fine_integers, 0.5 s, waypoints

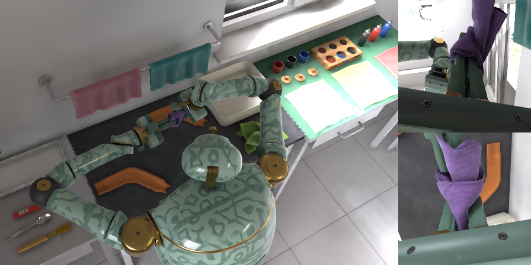R 455 -101 288, 35 17 -92, 92 13 38, 10. L 442 -49 302, 12 -99 -9, 94 9 32, 3. Base. Camera -289 329 1451, 46 -32 -83, -49 -87 6
45516,-10070,28772,19002,22310,5507,986,44194,-4898,30231,13413,10878,-8385,306,0,0,0

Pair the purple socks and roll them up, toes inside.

45537,-10130,28753,19069,22274,5535,564,44192,-4987,30270,13382,10924,-8407,612,-21,-25,-3
